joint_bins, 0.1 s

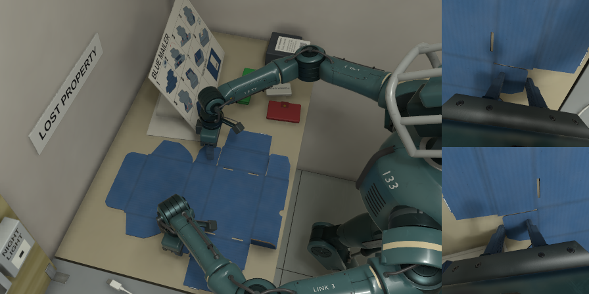R joints 79 27 -88 67 -94 82 -145, 569 -165 14, -1 7 -100, -8 99 7, 45. L joints 83 28 -95 69 91 -77 38, 564 157 14, 0 -8 -100, 6 100 -8, 44. Torso joints 336. Base. Camera 332 637 1150, 15 -58 -80, -97 -25 0

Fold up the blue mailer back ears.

128 128 128 128 128 128 128 103 128 128 128 128 128 128 128 101 128 128 128 128
